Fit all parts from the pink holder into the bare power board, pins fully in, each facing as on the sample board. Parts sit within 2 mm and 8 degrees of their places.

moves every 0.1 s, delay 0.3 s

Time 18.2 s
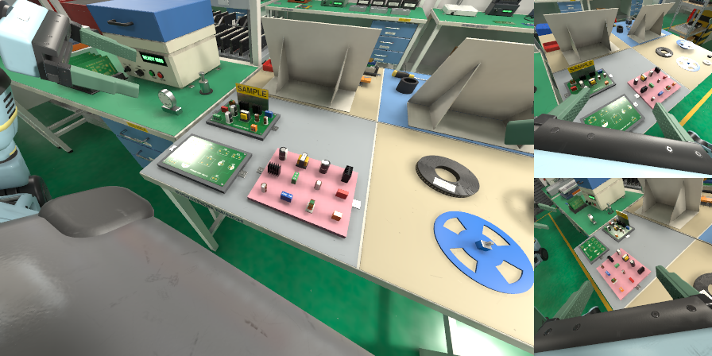C552 R568526292450559564582508557110e624556221 L442531335576551540539513409110e377574293 E529552

hold
B500501500
B499504500
B498508500
B498512500
B498516500
B497519500
B496522500
B495526500
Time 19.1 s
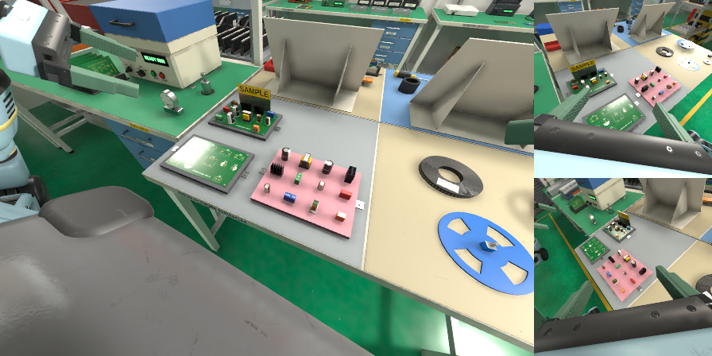C552 R568526293450559564582508557110e623556221 L442531335576551540539513409110e377574293 E529552

B494529501
B494531501
B494533500
B494535500
B494536500
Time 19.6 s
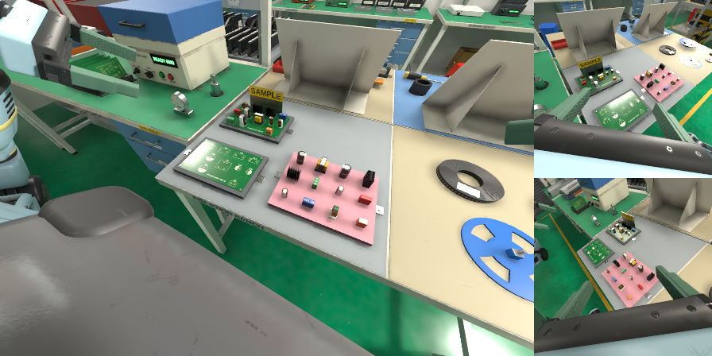C552 R568526293450559564582508557110e623556221 L442531335576551540539513409110e377573293 E529552

B493538500
B493539500
B493539501
B493538501
B493538500
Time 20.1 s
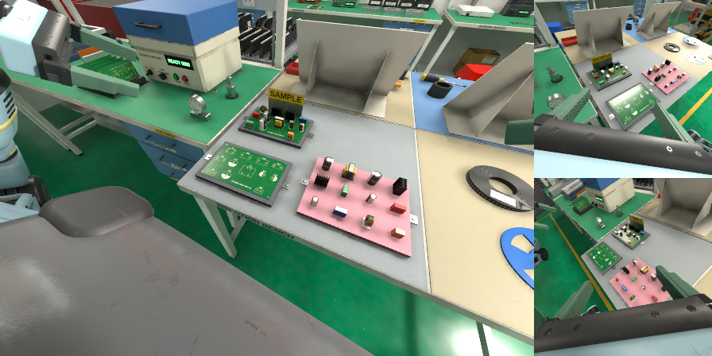C552 R568526292450559564582508557110e623556221 L442531335576551540539513409110e377573293 E529552

B493537500
B493536500
B494534501
B494532500
B495530500
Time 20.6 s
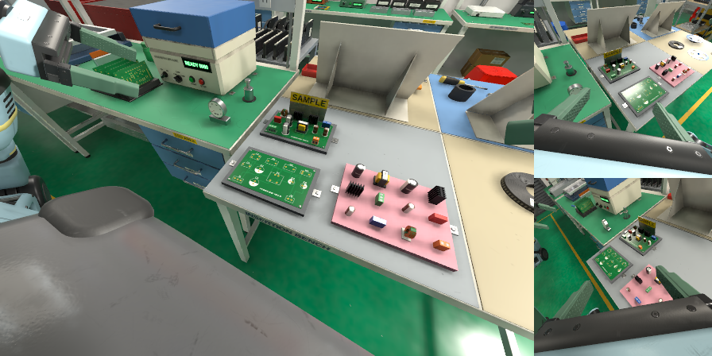C552 R568526292450559564582508557110e624556221 L442531335576551540539513409110e377573293 E529552

B495527500
B496524501
B496521500
B497517500
B497513500
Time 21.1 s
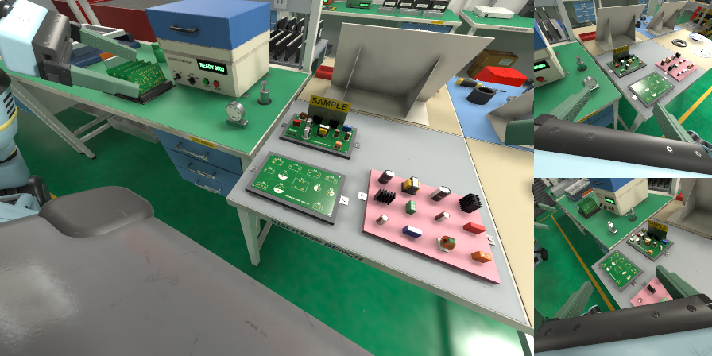C552 R568526292450559564582508557110e623556221 L442531335576551540539513409110e376573293 E529552

B498510500
B499506500
hold
hold
hold
